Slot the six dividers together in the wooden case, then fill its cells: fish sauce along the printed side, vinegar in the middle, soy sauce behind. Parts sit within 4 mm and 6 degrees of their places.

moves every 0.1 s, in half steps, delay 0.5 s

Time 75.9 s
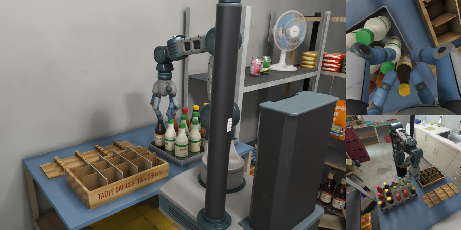C519 R493598547500600500413500549041t500470657i530500657m500530658r470500658e543516498

R500498500502500501500
hold
hold
R500518500
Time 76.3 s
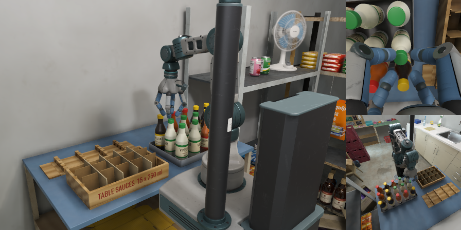C519 R499598554500600500401500511041t500470657i530500657m500530658r470500658e545516501

R500536500
R500548500
R501552498t500505500i494500500m500494500r506500500
R501538498t500511500i488500500m500488500r512500500
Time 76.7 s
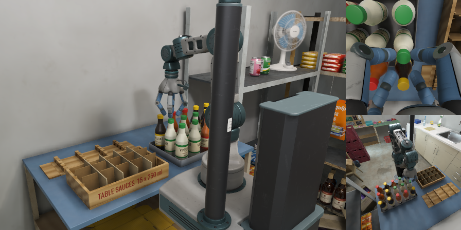C519 R499598554500600500400500508041t500470657i530500657m500530658r470500658e545516501

R500518500t500509500i491500500m500492500r508500500
Rt500507497i488500495m500487495r513500495
R500502500t500516491i475500485m500473484r527500484
Rt500524484i463500473m500461472r538500472
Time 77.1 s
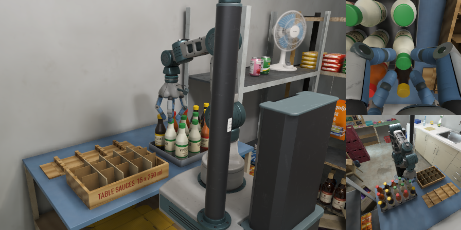C519 R499605554500600500400500508041t500470657i530500657m500530658r470500658e544517502

Rt500525484i462500472m500461471r539500471
Rt500525484i462500471m500460470r540500470
R500494500i462500471m500460469r540500470
R500482500
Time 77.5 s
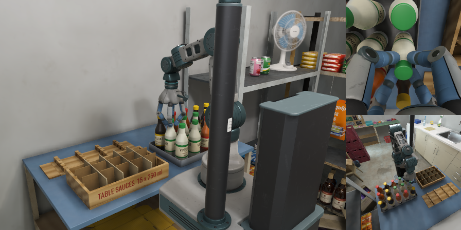C519 R499610554500600500400500508024t500479657i521500657m500522658r479500658e542517504

R501466498
R497438495
R488414489
R470412472
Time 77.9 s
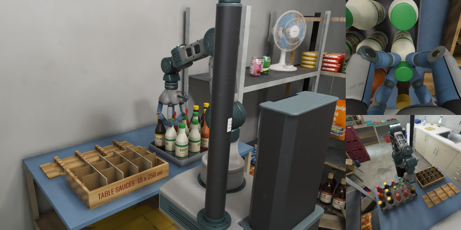C519 R499611554500600500400500508019t500481655i519500656m500519656r481500656e542517504

R453424452e500500485
R436446436498500499500
R429464425
R422482420
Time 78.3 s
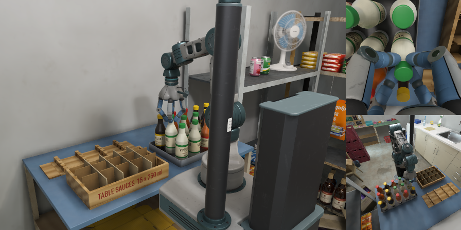C519 R499604554500600500400500508019t500481655i519500655m500519656r481500656e544517501

R420492419
R422496420
R423498422
R422498420
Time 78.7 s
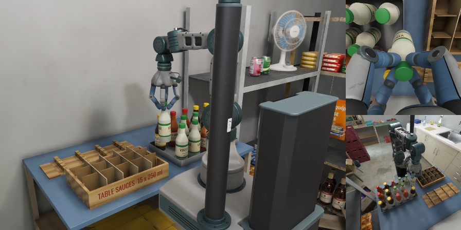C519 R490588545500600501400500508019t500481655i519500655m500519656r481500656e544516497

R422498420
R424498420
R423498422
R423496422
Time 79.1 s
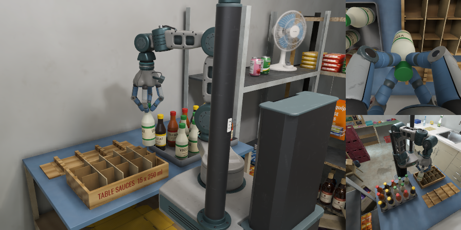C519 R473586528500600500400500508019t500481655i519500655m500519656r481500656e538516496

R422496420
R422498420
R423498422
R428498427
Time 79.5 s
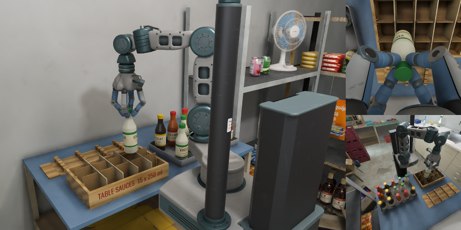C519 R456586510500600500400500508019t500481655i519500655m500519656r481500656e527516495

R435498433
R453498450
R471498470
R489496487
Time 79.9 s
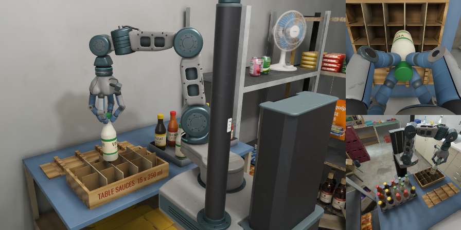C519 R439586493500600500400500508019t500481655i519500655m500519656r481500656e511517491

hold
hold
hold
hold
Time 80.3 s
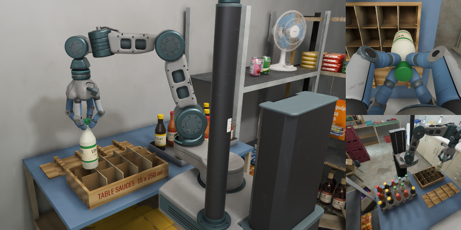C519 R426586479501600500400501508019t500481655i519500655m500519656r481500656e497519486

R501504498501500502500
R502510499503500505500t500524486m500460468r540500469
R502510501
R502508501501500502500
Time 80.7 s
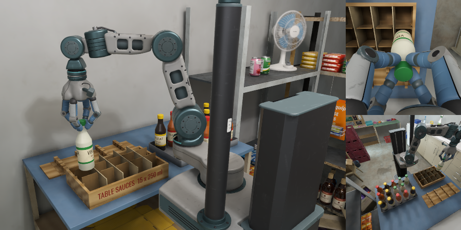C519 R424586477500600500400500508019t500481655i519500655m500519656r481500656e496519485

R500514500
R501522498
R502540501
R500556500e493510511
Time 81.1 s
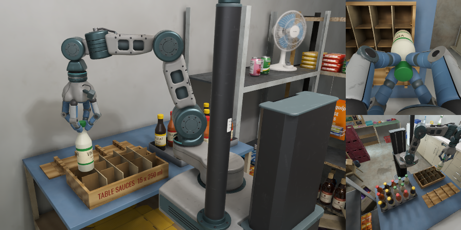C519 R424587477498600501400498508019t500481655i519500655m500519656r481500656e497519485

R500566500e489512510
R502564501e489508503
R502548501
R501532498t500518490i470500480m500468478r532500479
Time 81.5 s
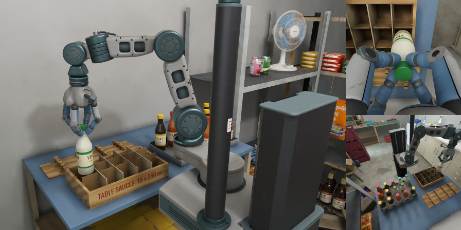C519 R424591477497600502400497508019t500481655i519500655m500519656r481500656e497519485

R502516501t500506497i489500494m500488494r512500494
R502506501t500499500i501500500m500501500r499500500
R500502500t500497500i503500500m500503500r497500500
Rt500495500i505500500m500505500r495500500
